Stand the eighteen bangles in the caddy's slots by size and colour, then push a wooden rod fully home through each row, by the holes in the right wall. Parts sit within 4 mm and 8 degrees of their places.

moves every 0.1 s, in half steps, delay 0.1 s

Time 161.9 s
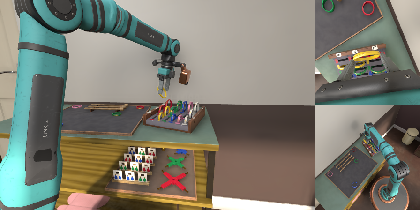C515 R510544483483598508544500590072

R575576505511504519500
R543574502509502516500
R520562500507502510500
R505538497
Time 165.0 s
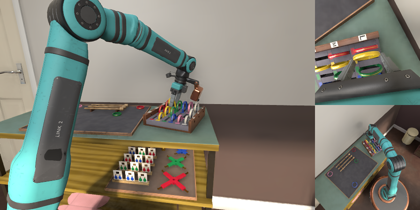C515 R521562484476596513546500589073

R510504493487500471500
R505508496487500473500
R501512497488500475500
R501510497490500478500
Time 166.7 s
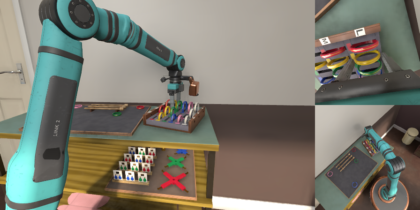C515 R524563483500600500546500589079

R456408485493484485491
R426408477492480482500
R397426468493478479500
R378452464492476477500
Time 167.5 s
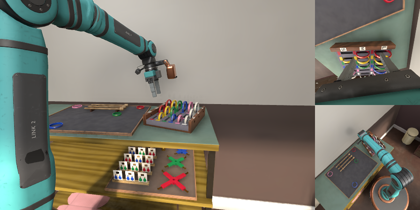C515 R496546476522597495526500597070

R362516458494476478500
R362516458496476478500
R362516458499476478500
R362516458499478478500
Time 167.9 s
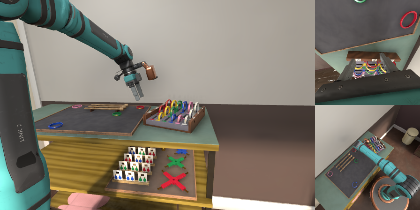C515 R474549470535594495513500599070

R362516458499478478500
R360516459499478478500
R360516459501478478500
R360518459501478478500
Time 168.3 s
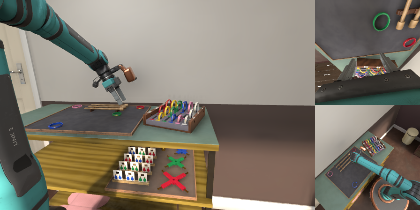C515 R452551464547588500501500600070

R363518460502478479500
R363518460502476479500
R363516460503476479500
R362516458503476479500
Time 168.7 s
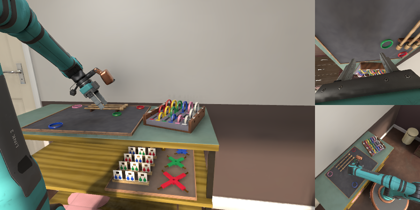C515 R430554458557582507488500599070

R360518459503478479500
R360518459504478480500
R361518461506478480500
R361518461506478480500
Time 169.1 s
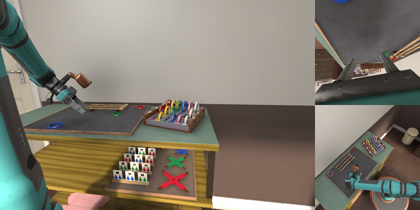C515 R408557452566574517475500597070

R367520460506478480500
R378522464505480482500
R398520470507484486500
R421518477504488489500
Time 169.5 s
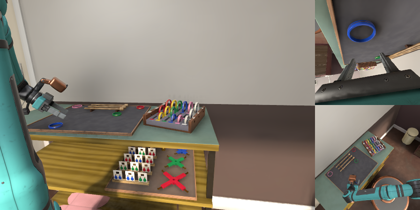C515 R387561446571565527464500593070

R447516485
R472512491501496497500
hold
hold
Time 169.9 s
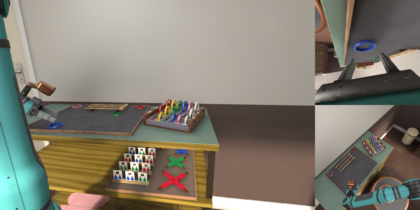C515 R378563444572561532460500592070

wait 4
R504498498
hold
hold
R502498499
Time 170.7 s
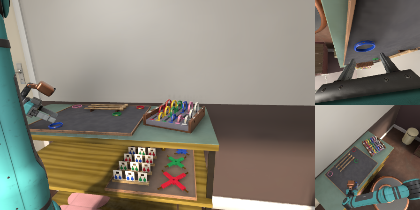C515 R378563444572562532460500592070

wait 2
R502516499
R501534497
R501542497
R501538497
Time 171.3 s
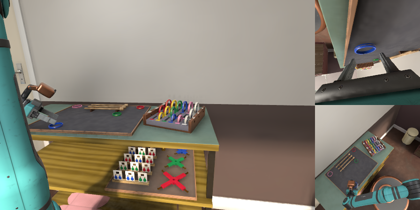C515 R379567444572562532460500592070

R500522500
R502512499
hold
hold
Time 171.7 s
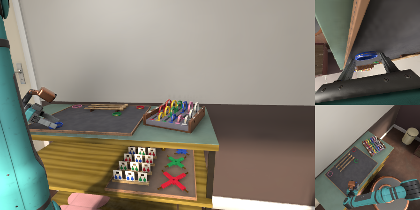C515 R378571444572562532460500592070

hold
R501498497500500500488
hold
hold
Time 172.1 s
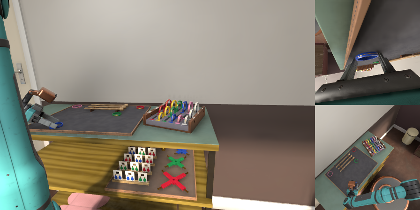C515 R378571444572562532460500592061

R502498499
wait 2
R509484500499502503500
R522468501497504503500
R548454504494508511500
R578450506492514517500
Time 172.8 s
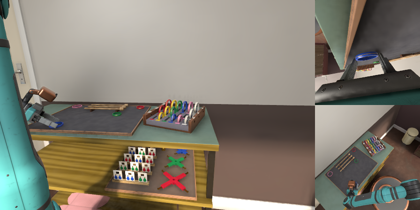C515 R379569444572562531460500592061

R605454509491518524500
R624460511490522527500
R636468512492522530500
R640472513492522530500
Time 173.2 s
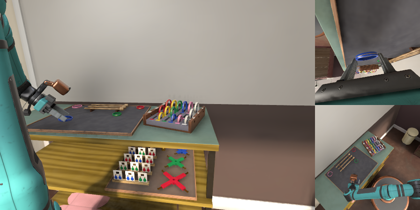C515 R393563445567571522468501595061

R640476513494522529500
R637478512494522529500
R636480512495522528500
R635480511495522528500
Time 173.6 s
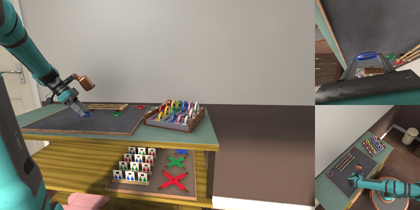C515 R415559447556582511480501598061

R637480512498522529500
R640478513498524529500
R642480512498524529500
R642480512498524529500
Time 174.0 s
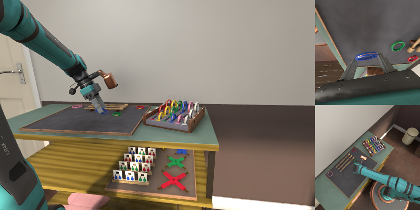C515 R436556449542591503492500600061

R642480512501524530500
R640480513501524530500
R643478514503524530500
R641480514503524530500
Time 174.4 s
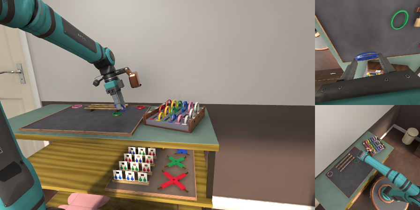C515 R459553451525597498505500600061

R643480514505522531500
R642480512505522531500
R642482512507522530500
R640480513507524530500
